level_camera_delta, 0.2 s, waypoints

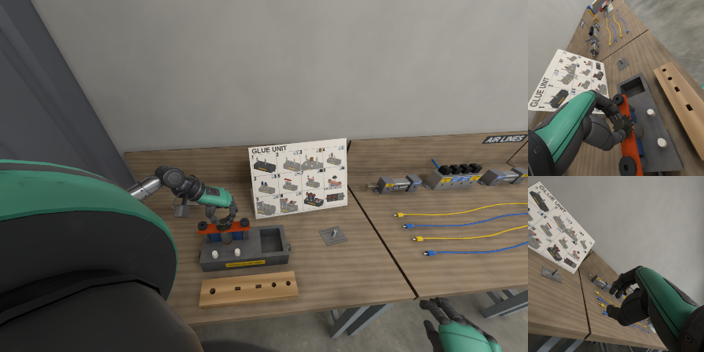R 344 483 119, 31 71 64, 12 -69 71, 19, tips 15 30 124, 24 64 125, 6 64 125, -10 40 66, -22 39 59. L -128 494 373, -1 100 -2, -94 -2 -34, 18, tips 14 -28 124, 24 -61 125, 6 -61 125, -10 -43 56, -21 -42 51. Base. Head 34 40. Camera 668, 0 64 77, 100 0 0

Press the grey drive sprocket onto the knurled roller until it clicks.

R500500500500500500501r500500500l500499500 L500505500500500500484t502470488i498515494m499514493r500500501l500500500 B500500500 E500500
